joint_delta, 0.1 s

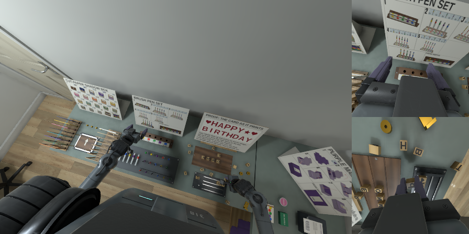R joints -39 30 4 98 -40 -48 122, 145 -388 69, 0 0 -100, -96 -28 0, 23. L joints -46 22 -1 123 1 -35 21, 312 300 229, 67 0 -74, 0 -100 0, 94. Torso joints 782. Base. Camera 210 14 1006, 30 8 -95, 26 -97 0

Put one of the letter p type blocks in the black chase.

R498570420515534526353492
